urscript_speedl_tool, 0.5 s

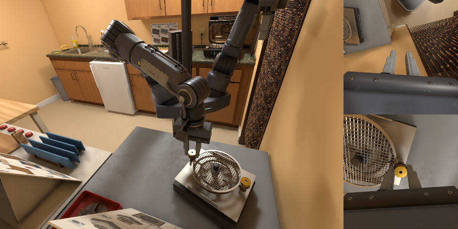R 44 404 367, 0 100 0, -94 0 34, 25. L 316 97 609, 1 100 0, 63 0 77, 20. Base. Camera 539, -3 56 83, 100 6 0

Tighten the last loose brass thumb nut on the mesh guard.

speedl(in_tool([0.000, 0.001, 0.000, 0.00, 0.00, 2.08]), a=5) # right
rq_move(255) # right
speedl(in_tool([0.000, 0.000, 0.000, 0.00, 0.00, 0.00]), a=5) # left
rq_move(210) # left
set_base([0.000, 0.000, 0.000])
